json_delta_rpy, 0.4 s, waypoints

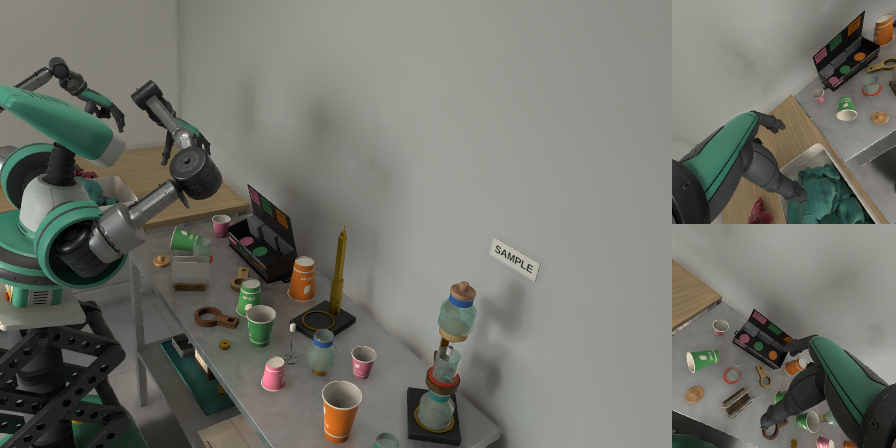R 424 71 1141, 0 0 -100, 100 0 0, 96, tips 15 -12 123, 23 106 124, 6 106 125, -10 41 66, -21 39 60. L 306 441 1120, 1 0 -100, -100 7 -1, 96, tips 15 10 123, 23 -101 125, 6 -104 125, -10 -40 66, -21 -39 59. Base. Camera -205 -1459 1795, 55 70 -45, 81 -57 10

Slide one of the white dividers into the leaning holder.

{"right": {"position": {"x": 0.2, "y": -0.2, "z": 0.0}, "thumb": {"thumb_x": -0.1, "thumb_y": 0.3, "thumb_z": 0.1}, "index": {"index_x": -0.1, "index_y": 0.1, "index_z": 0.0}, "middle": {"middle_x": -0.2, "middle_y": 0.0, "middle_z": 0.0}, "ring": {"ring_x": 0.0, "ring_y": 0.1, "ring_z": -0.1}, "little": {"little_x": 0.5, "little_y": 0.0, "little_z": -0.7}}, "left": {"position": {"x": 17.7, "y": -64.3, "z": -34.9}, "rotation": {"roll": 0.7, "pitch": -1.7, "yaw": -17.6}, "grip": 0.61, "thumb": {"thumb_x": -0.1, "thumb_y": -21.6, "thumb_z": 1.0}, "index": {"index_x": 0.2, "index_y": 20.7, "index_z": 0.1}, "middle": {"middle_x": 0.0, "middle_y": 21.0, "middle_z": 0.0}, "ring": {"ring_x": -0.1, "ring_y": 0.1, "ring_z": 0.3}, "little": {"little_x": 0.4, "little_y": 0.0, "little_z": -0.2}}, "base": {"forward": 0.0, "left": 0.1, "turn_left": 0.0}}
